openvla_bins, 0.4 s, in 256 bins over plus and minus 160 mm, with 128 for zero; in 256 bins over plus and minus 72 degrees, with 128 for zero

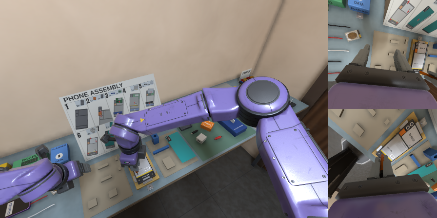R -106 210 579, 0 75 67, 9 -66 74, 11. L -309 230 554, -8 33 94, 89 -40 22, 70. Base. Camera 1449, 0 -75 -66

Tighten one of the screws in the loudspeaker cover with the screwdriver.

130 136 126 128 128 128 0 128 128 128 128 128 128 189 128 128 128
